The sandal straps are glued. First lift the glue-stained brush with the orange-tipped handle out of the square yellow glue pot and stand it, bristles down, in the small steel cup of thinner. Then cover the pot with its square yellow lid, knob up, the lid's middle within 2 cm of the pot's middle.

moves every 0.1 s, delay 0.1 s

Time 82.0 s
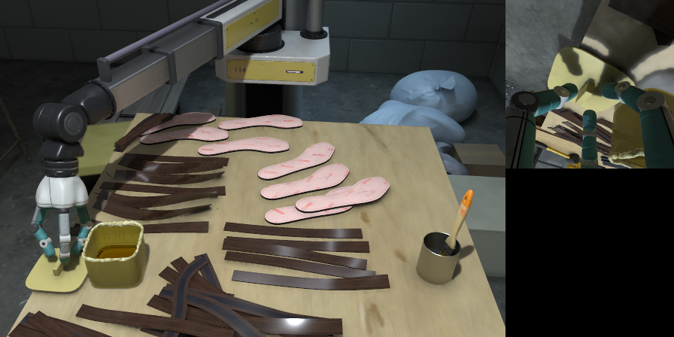C535 R408667422496592460600500490033t500476647i521512647m479512647e422610470

R499505489508500499500t500501500i499499500m501499500
R500502494505500499500t500504499i495497498m505497498
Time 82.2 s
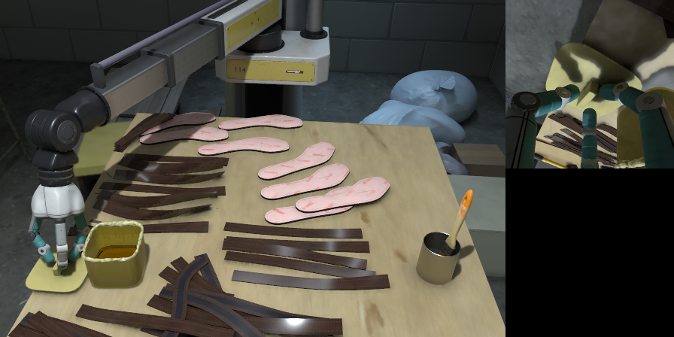C535 R407668420497594466600500490028t500478646i519511646m481511646e421610463

R500500498t500501500i499500500m501500500
Rt500502499i497499499m503498499
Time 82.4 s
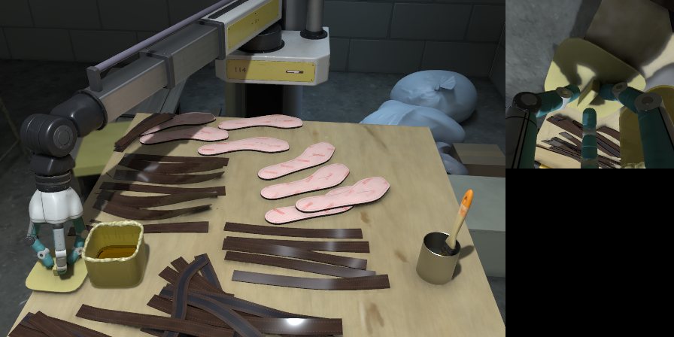C535 R407669418497595470600500490025t500479646i518510646m483510646e420610459

Rt500505498i493496497m507496497
Rt500500501i501500501m500500501
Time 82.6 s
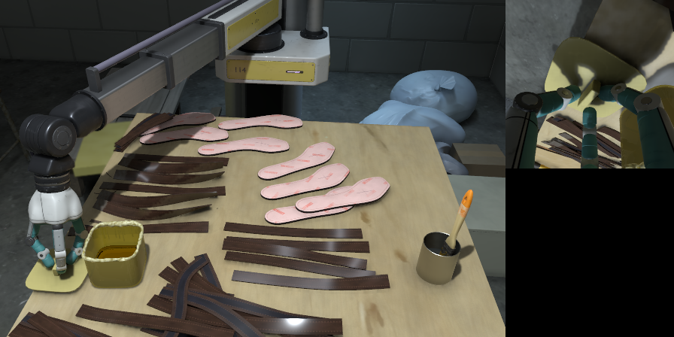C535 R407669418497595470600500490024t500479646i517510646m483509646e420610459

Rt500502501i499499501m501499501
Ri500500502m500500502
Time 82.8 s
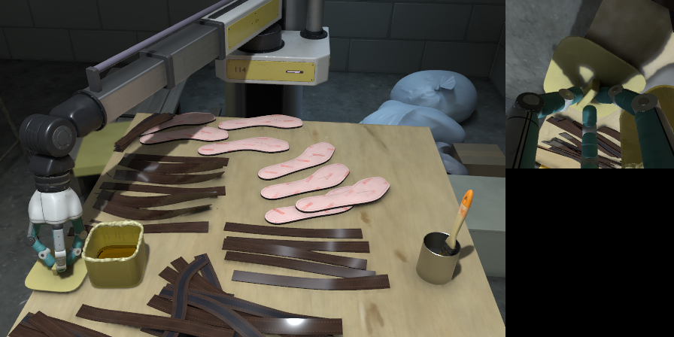C535 R407669418497595470600500490019t500481645i515508645m486508645e420610459

Rt500504501i498499501m503499501
Rt500504500i497498500
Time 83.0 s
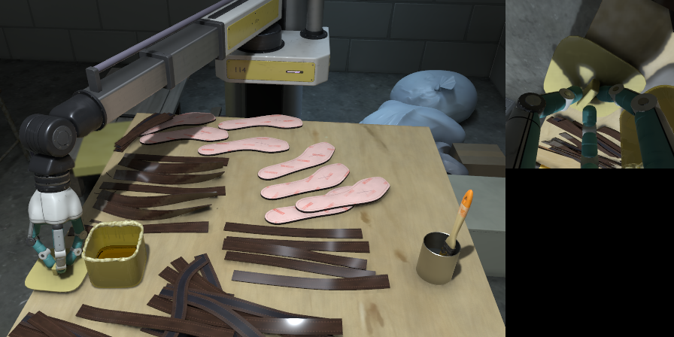C535 R407669418497595470600500490020t500482646i515509646m485508646e420610459

Rt500504499i495497498m505497498
Rt500508495i489494494m511493493
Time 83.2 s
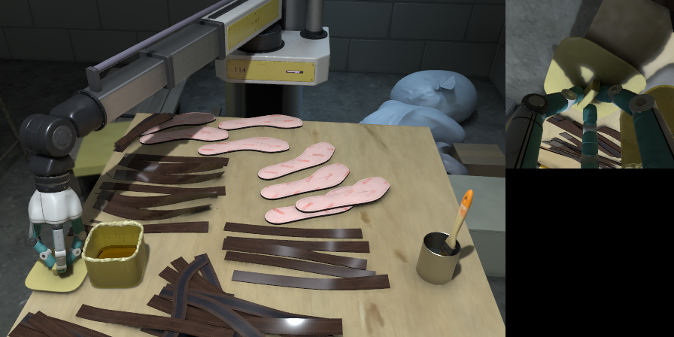C535 R407669418497595470600500490016t500484647i514508646m487508647e420610459

Rt500511494i486492492m514491491
R499498501499500501500t500510495i491494495m510493494
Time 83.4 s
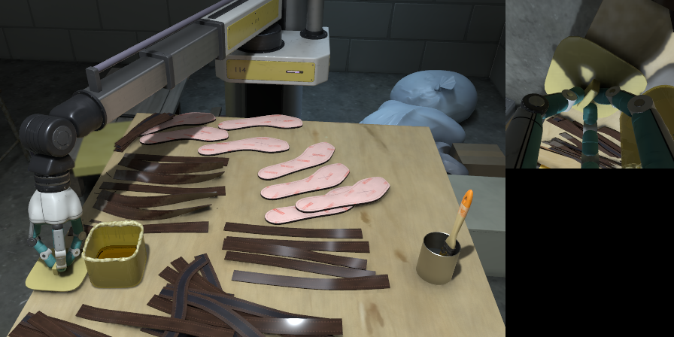C535 R407669418497595470600500490012t500484646i511507645m490507646e420610459

R497496501496500501500t500511495i494493496m507493496
R496496501495500501500t500512494m506492496
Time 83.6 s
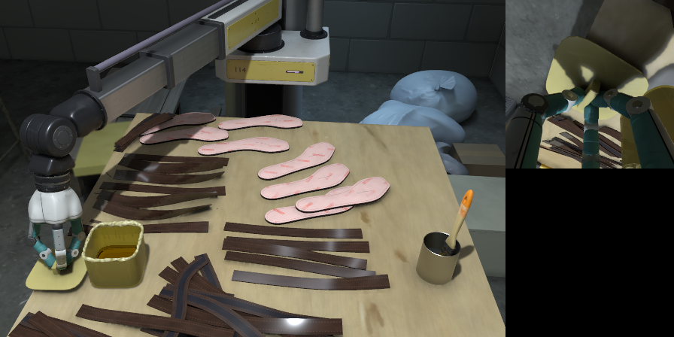C535 R407669418497595469600500490007t500485646i507506643m493506644e420610459

R498497501t500513494i494492496m506491495
Ri495492496
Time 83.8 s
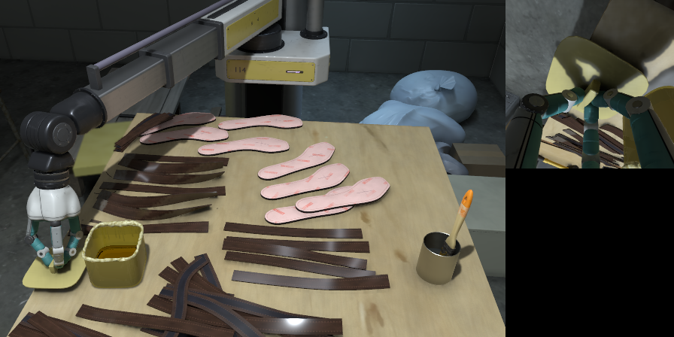C535 R406668418496594466600500490006t500485646i507506644m493506644e419610461

Rt500511495m505491496
Ri497492496m504491496
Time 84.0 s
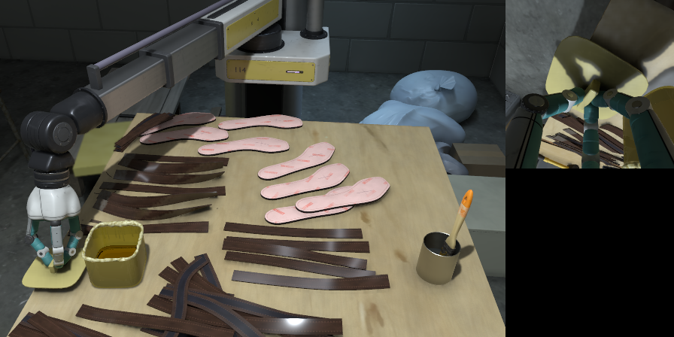C535 R406668418496594466600500490006t500485646i507506644m493506644e419610462

Rt500510495i498492497m503492497
Rm502492497
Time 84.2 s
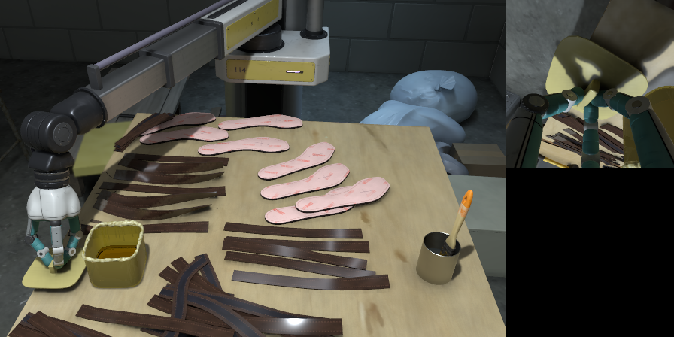C535 R406668418496594466600500490006t500485646i507506644m493506644e419610462

Ri499493498
R500499500t500510495i500493498m501493498
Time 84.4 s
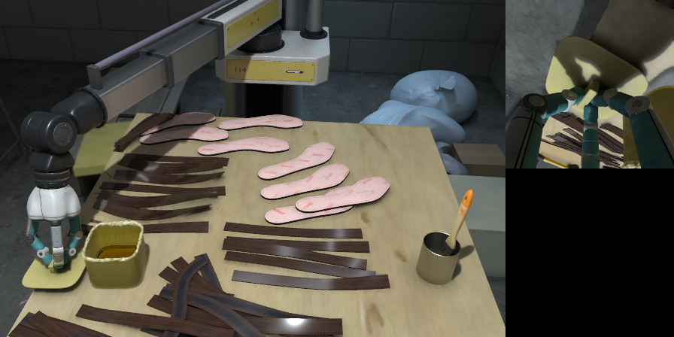C535 R406668418496594466600500490007t500484646i507505644m493506644e419610462

hold
Rm500493498
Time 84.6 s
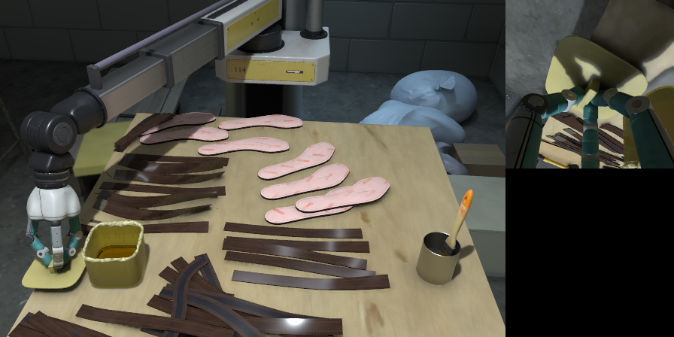C535 R406668418496594466600500490007t500484646i508505644m493505644e419610462

hold
R501498500
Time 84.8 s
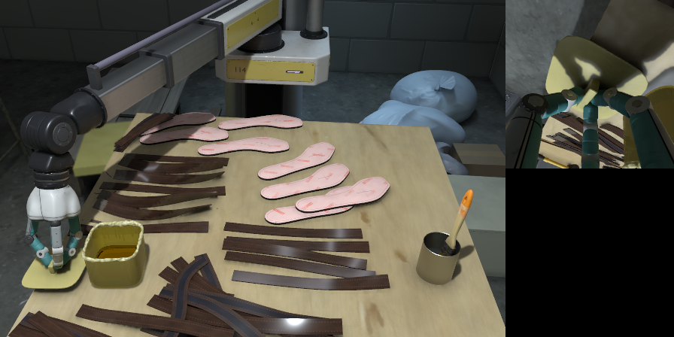C535 R406668418496594466600500490007t500484646i508505644m493505644e419610462

R501494500e499496500
R501487501e499488500
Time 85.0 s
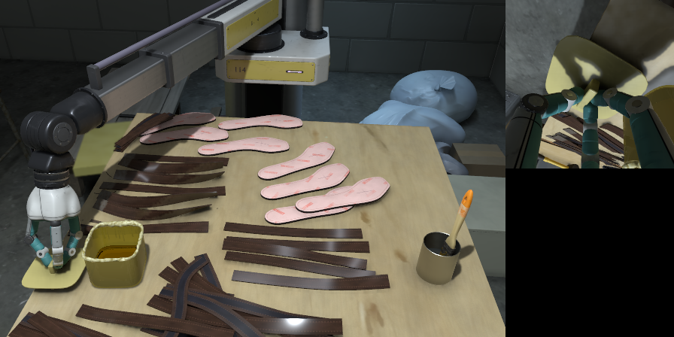C535 R406668418496594465600500490007t500484646i508505644m493505644e419610462

R500479501t500512494i501493498m500492498e499482501
R500472501e499478502
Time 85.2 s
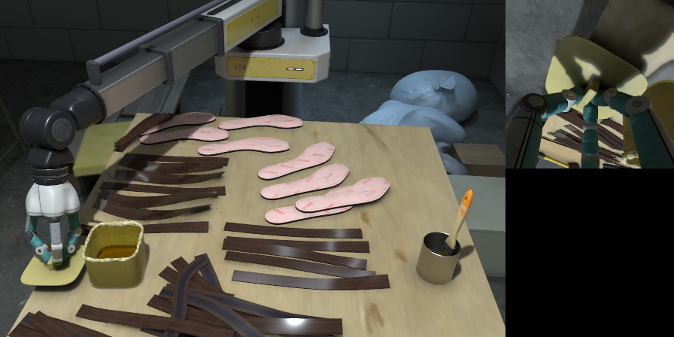C535 R406666418496594465600500490007t500484646i508505644m493505644e419608462

R500469500e499477504
R500470501e499477502
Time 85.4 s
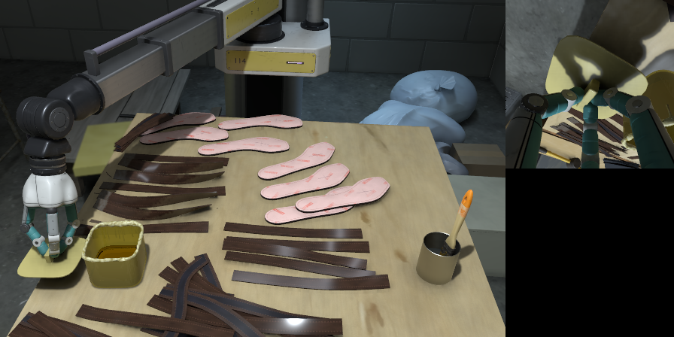C535 R406660418496593464600500490007t500484646i508505644m493505644e419603462

R500471501i500492498m500491498e499478501
R501471501t500513493e499478500
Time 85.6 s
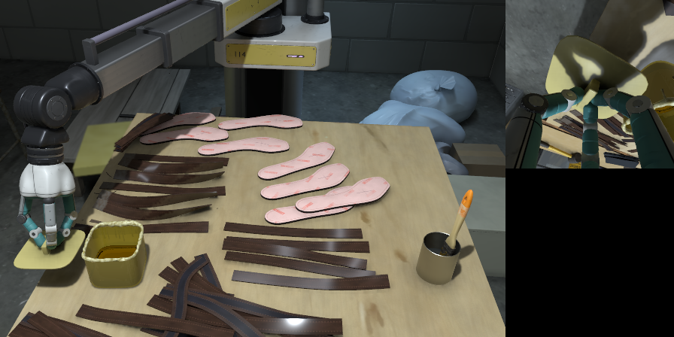C535 R406656418496593464600500490007t500484646i508505644m493505644e419598462

R501474500m501491497e499478498
R501480500e499480496
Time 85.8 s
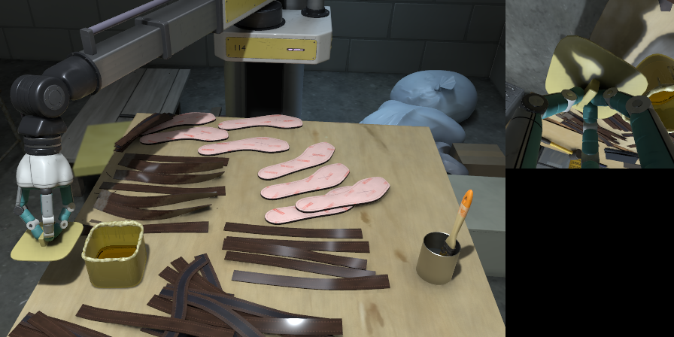C535 R406649418496593464600500490007t500484646i508505644m493505644e419593463

hold
hold
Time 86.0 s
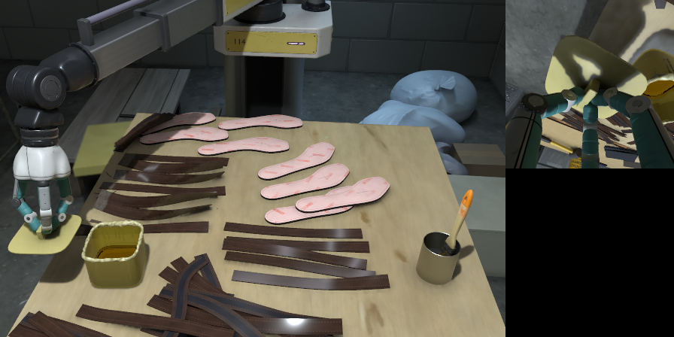C535 R406646418496594465600500490007t500484646i508505644m493505644e419588462

Rt500514493i499491498m501490497
hold
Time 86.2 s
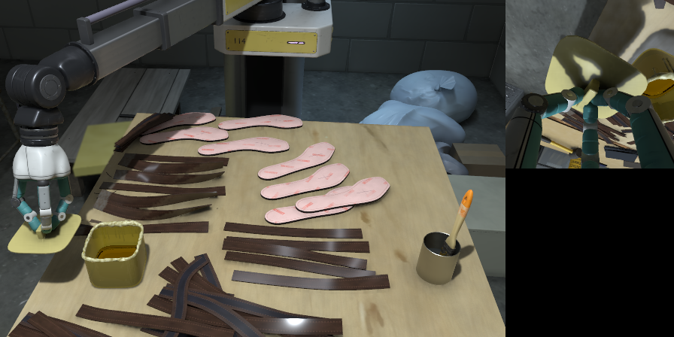C535 R406646418496594466600500490007t500484646i508505644m493505644e419588461

R500499501
R501499501
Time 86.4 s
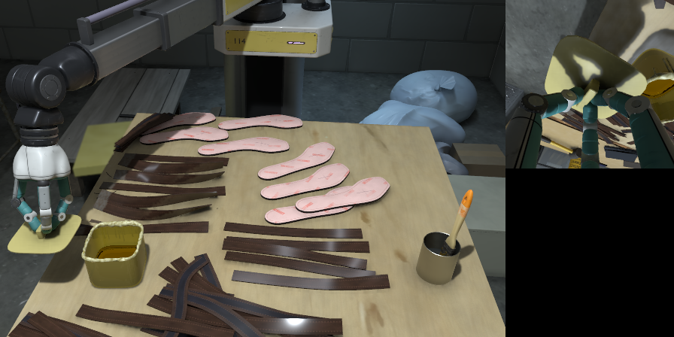C535 R406646418496594465600500490007t500484646i508505644m493505644e419588462

R507499501499499499500m501491497
R515498501t500513494i500492498
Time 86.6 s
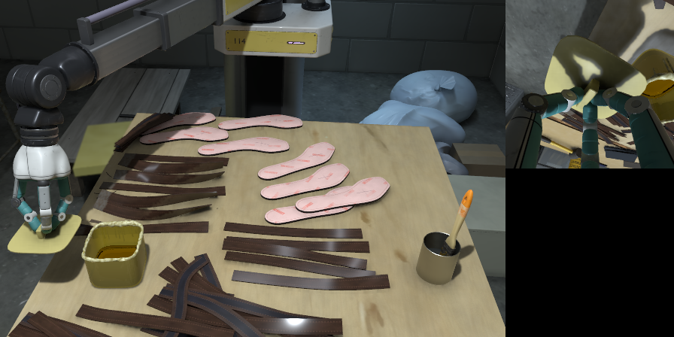C535 R406646418496594465600500490007t500484646i508505644m493505644e419588462

R527498501499498500500m500492498
R538498502499497500500i501493498
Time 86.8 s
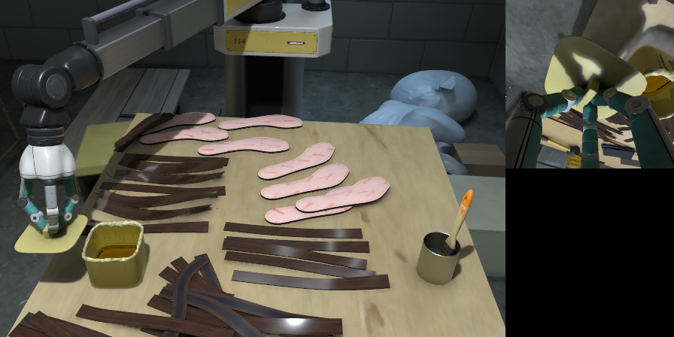C535 R410646418498594465600499491007t500484646i508505644m493505644e421588462

R544498502498497499500t500512494
R545497502497497498500m500493498
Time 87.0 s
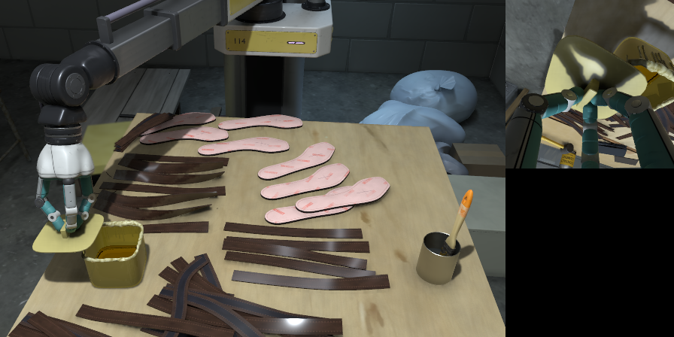C535 R419646418499593464600499494007t500484646i508505644m493505644e428588463

R539498502498497498500i501494499
R530498501499497499500i501493499
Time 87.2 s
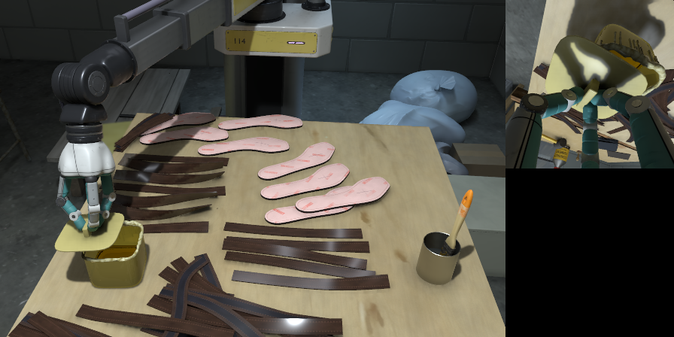C535 R426645418500593462600498495007t500484646i508505644m493505644e436588465

R520499500m500492498
R512499501499499500500
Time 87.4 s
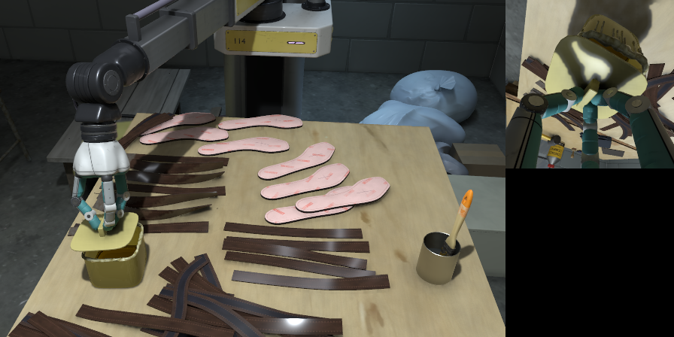C535 R433645418502592462600497498007t500484646i508505644m493505644e441588465

R505499501
hold
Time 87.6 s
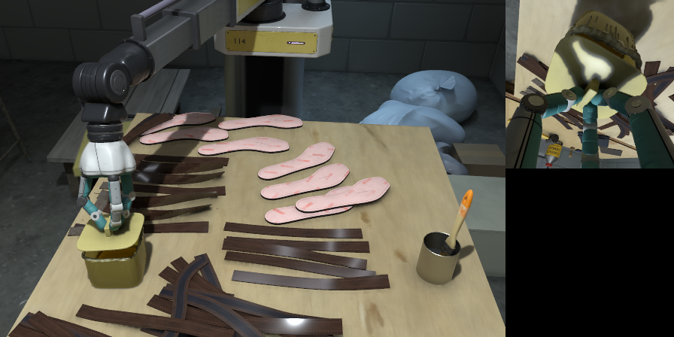C535 R436645418502592461600497498007t500484646i508505644m493505644e443588466

hold
hold
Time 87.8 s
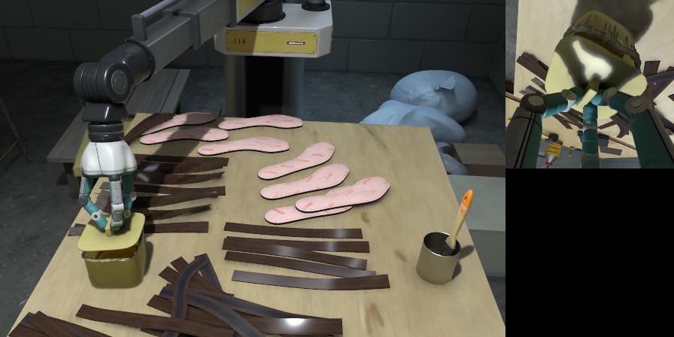C535 R436645418502592461600497498007t500484646i508505644m493505644e444588466

Rm499493498
R500504501e500505500
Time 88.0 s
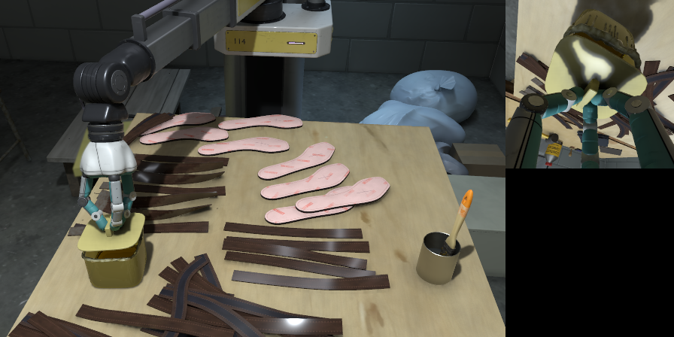C535 R436645418502592461600497498007t500484646i508505644m493505644e443588466

R500510501e500511500
R500512501e500513500
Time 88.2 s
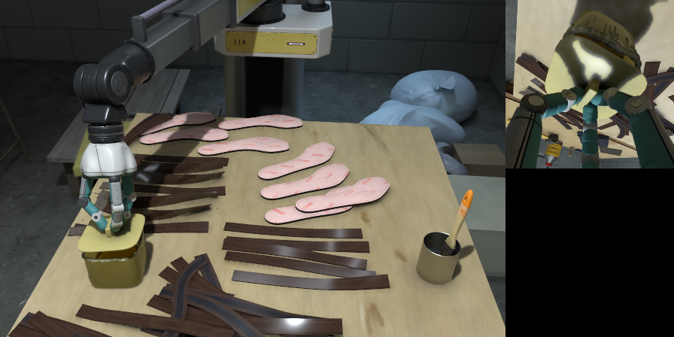C535 R436646418502592461600497498007t500484646i508505644m492505644e443589466

R500508501e500509500
hold
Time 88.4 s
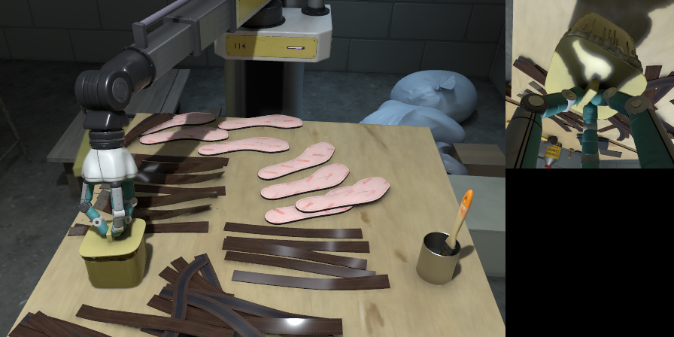C535 R436649418502592461600497498007t500484646i508505644m492505644e443592466

hold
hold
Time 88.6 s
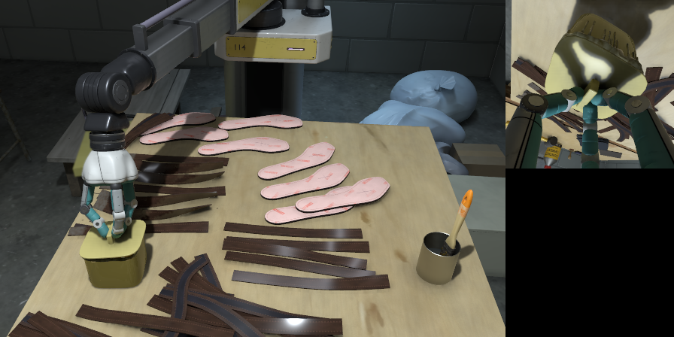C535 R436649418502592461600497498007t500484646i508505644m492505644e443593466

R500499502501500500500
R499500503501499501500
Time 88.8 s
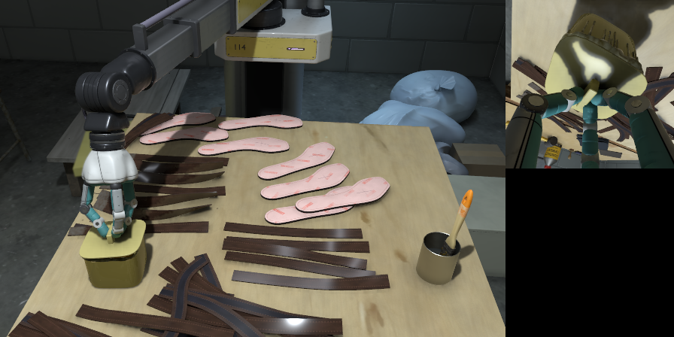C535 R436649418502592461600497498007t500484646i508505644m492505644e443593466

R498500503501499502500
R498500503502500502500
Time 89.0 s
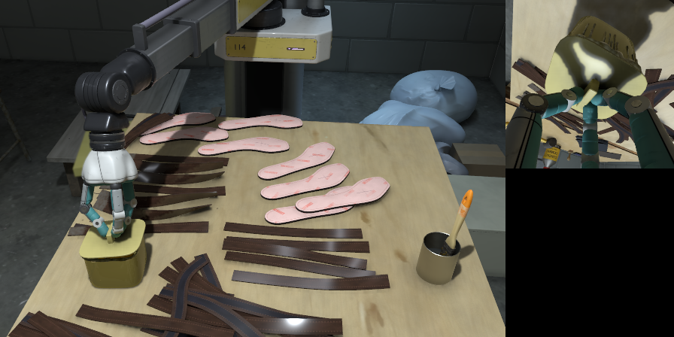C535 R435650419501593462600498499007t500484646i508505644m492505644e443592466

R499501502503500501500
R500502500504500502500
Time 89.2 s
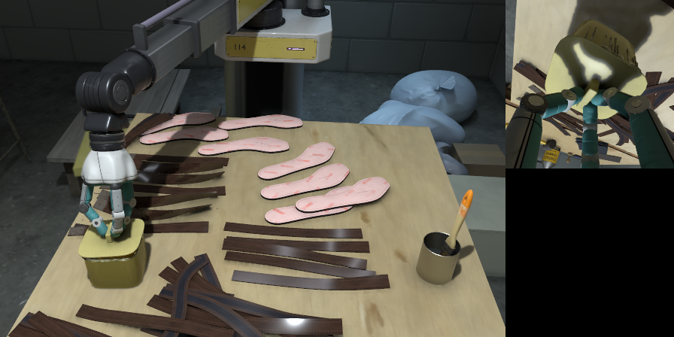C535 R435650420500593464600499499007t500484646i508505644m492505644e443592466

R501502499504500502500
R502501499503500502500t500510496i499496499m501496499
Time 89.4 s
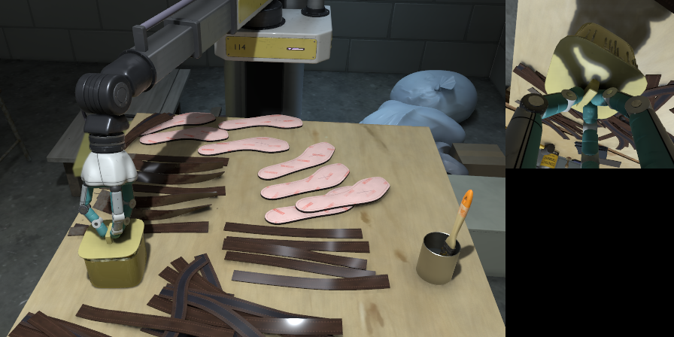C535 R435651419499594466600501499007t500484646i508505644m492505644e444592464

R501500500502500501500t500503499i500498500m500498500
Rt500499500i501500500m499500500
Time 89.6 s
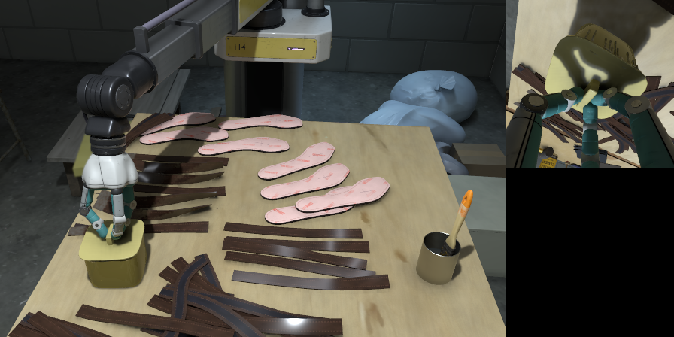C535 R435651419498595468600502499007t500484646i508505644m493506644e445592463

Ri501500500m499500500
Rt500499500i502500500
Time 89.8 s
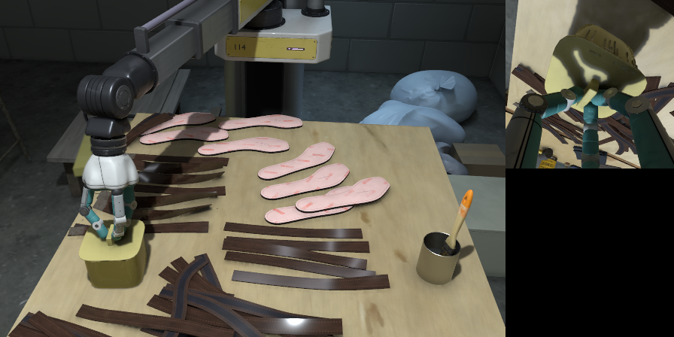C535 R435651419498595469600502499009t500482647i508506645m492506644e445592462

Rm498500500
Rt500498499i504501500m496501500
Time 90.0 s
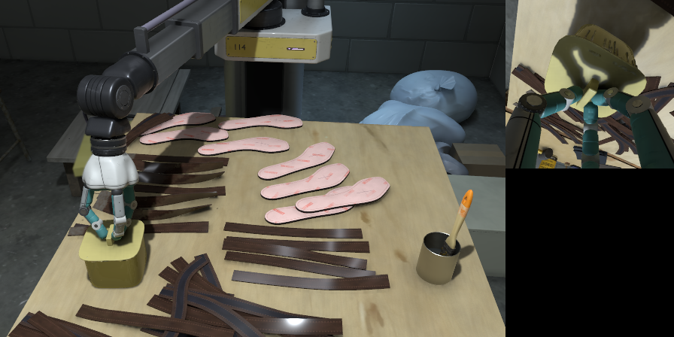C535 R435651419498595469600502499011t500482647i509506645m492506644e445593462

Rt500493500i510505501m490505501
Rt500491499i510505501m489506501
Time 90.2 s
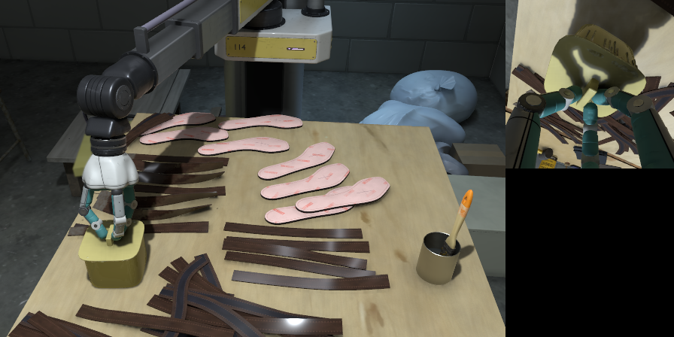C535 R435651419498595469600502499012t500481647i510506645m491506644e445593462

Rt500495500i508505502m491505502
Rt500499500i505503501
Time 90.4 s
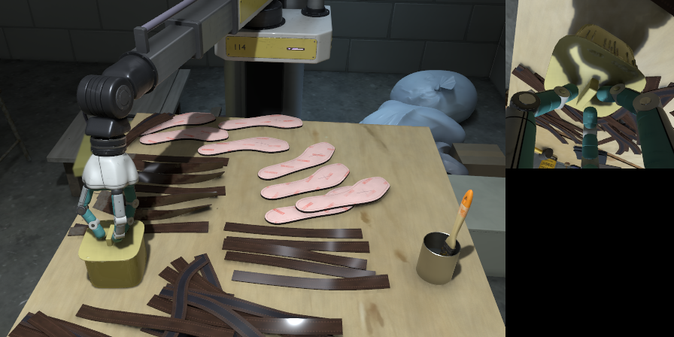C535 R435651419498595469600502499028t500475646i517510645m483511645e445592462

Rm497501501
Ri502501501
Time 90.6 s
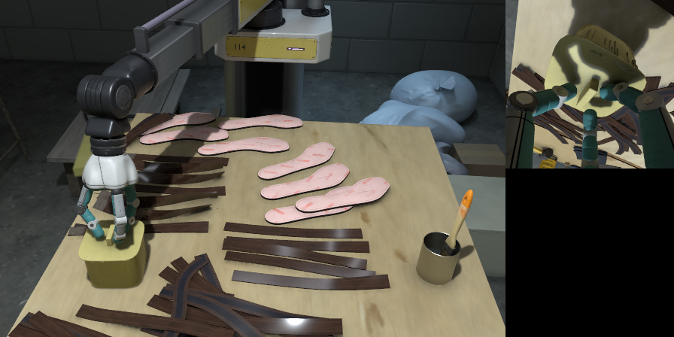C535 R435651419498595469600502499031t500474646i519511646m480512646e445592462

Rt500501500i502501501
Ri502501501
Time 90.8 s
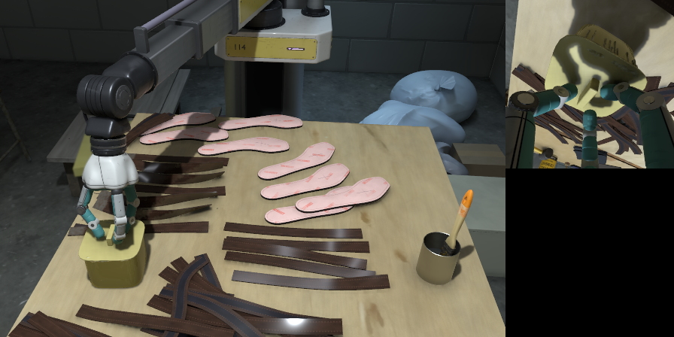C535 R435651419498595469600502499032t500475646i520511646m479512646e445592462

Ri503501501
hold
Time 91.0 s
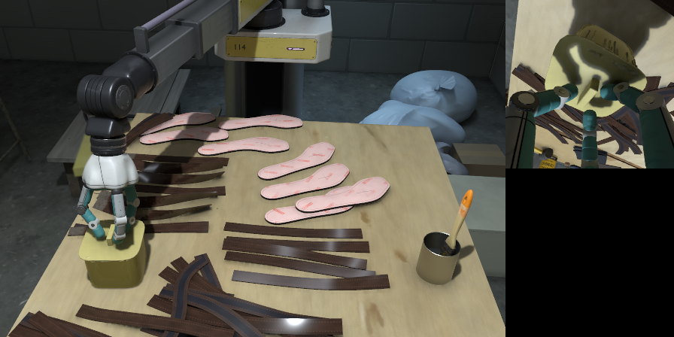C535 R435651419498595469600502499032t500476646i520511646m479512646e445592462

Ri503502501
R500495500e501496499
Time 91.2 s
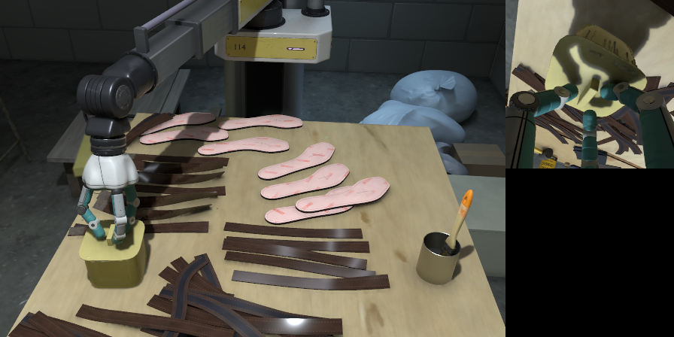C535 R435651419498595469600502499032t500476646i520511646m479512646e445592462

R500487500i504502501e501488500
R501479501i501501500e501481501
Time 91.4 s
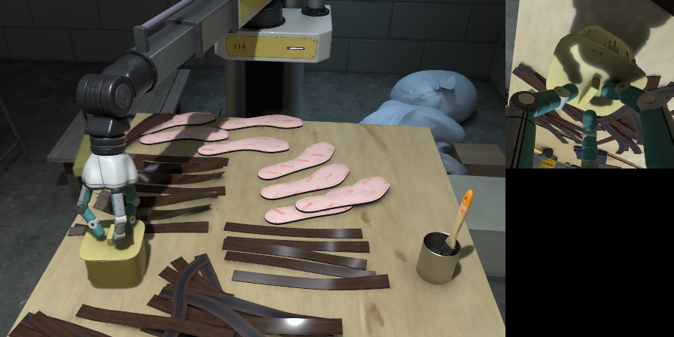C535 R435651419498595469600502499033t500476646i521512646m479512646e445592462

R501472501i499500500e501478503
R500470501i499499500e501477503
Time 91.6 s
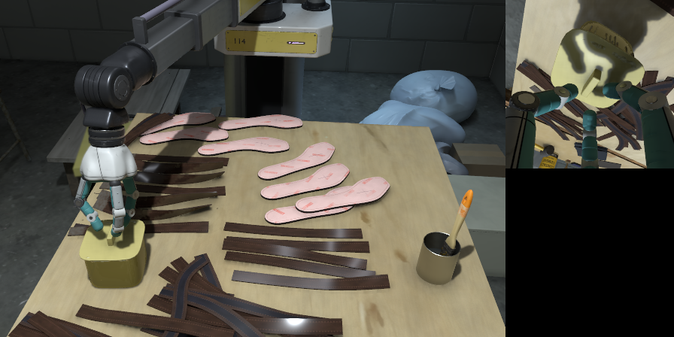C535 R435645419498595469600502499034t500476646i523513647m479512646e445588462

R500470501i499499500e501477502
R500471501e501478501
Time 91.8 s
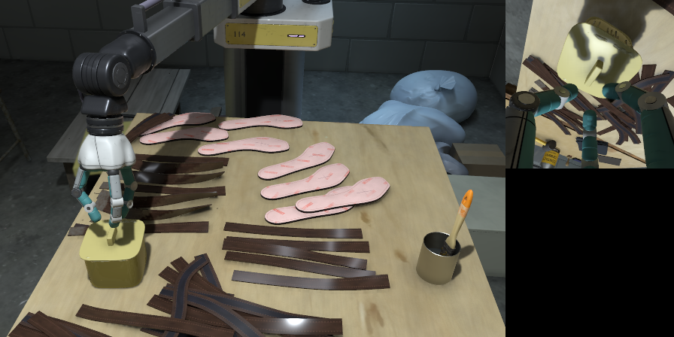C535 R435640419498595468600502499034t500476646i522513647m479512646e445583463

R501472501e501478500
R500474501e500478498
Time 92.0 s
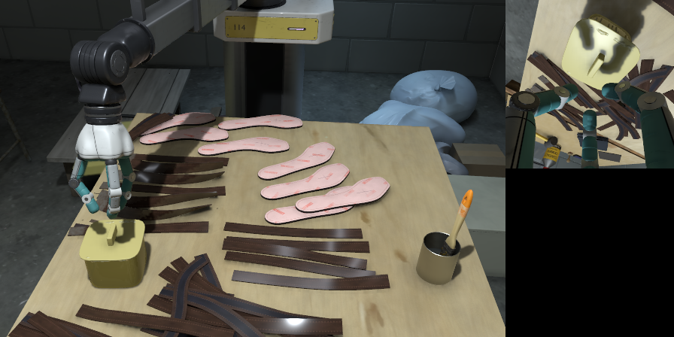C535 R435635419498595467600502499033t500476646i522513647m479512646e445578463

R500479500e500479496
hold
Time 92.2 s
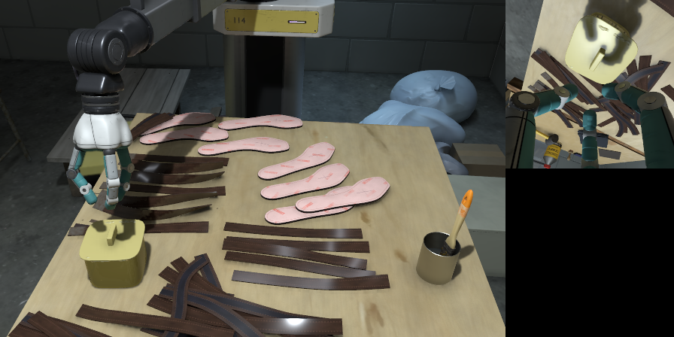C535 R435630419498595468600502499033t500476646i522512647m479512646e445573463

hold
R501500501
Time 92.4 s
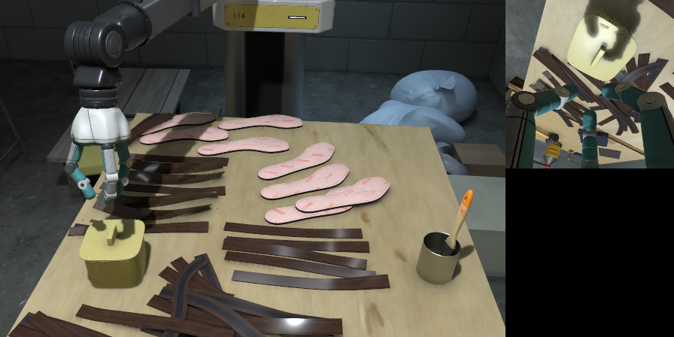C535 R435629419498595469600502499033t500476646i522512647m479512646e445570462

hold
hold
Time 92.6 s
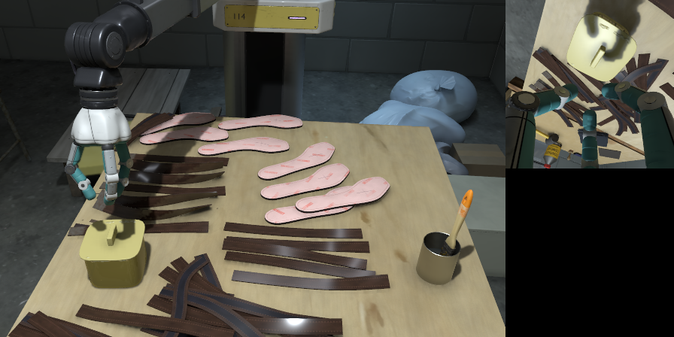C535 R435629419498595469600502499033t500476646i522512647m479512646e445570462

hold
hold
